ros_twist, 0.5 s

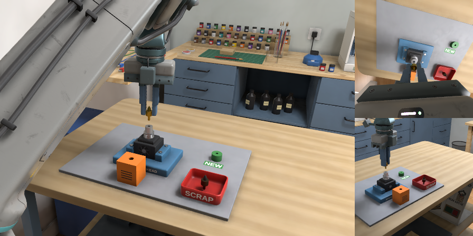R 628 123 951, -1 1 -100, 43 -90 -1, 15. Camera 51 -259 1239, 81 43 -41, 48 -88 4

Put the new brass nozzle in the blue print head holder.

twist: {linear: {x: 0.001, y: 0.001, z: -0.024}, angular: {x: 0.00, y: 0.00, z: 0.06}}
gripper: {position: 0.000}
